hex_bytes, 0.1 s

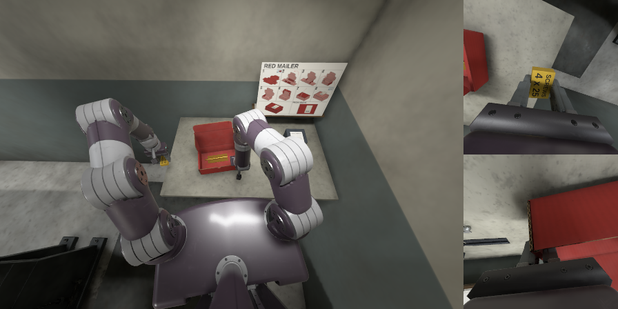R 27 811 462, -7 79 60, -99 1 -14, 13. L -371 730 405, 0 100 -1, -99 0 -15, 40. Base. Camera 864, -1 86 51, 100 1 0

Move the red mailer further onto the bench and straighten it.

8157FD822800800800FFF800800800800800800ACA800800800
